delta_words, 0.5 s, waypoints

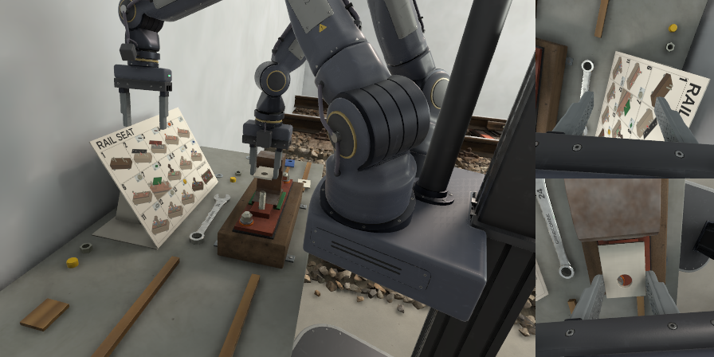R 16 308 715, 0 100 0, 97 0 -22, 47. L -266 202 703, -1 99 -13, -100 0 5, 72. Base. Camera 514, 3 42 91, 100 -8 0

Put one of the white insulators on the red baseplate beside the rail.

R right 1 down 53 tipaway 0 close 10 L right 0 B500500500
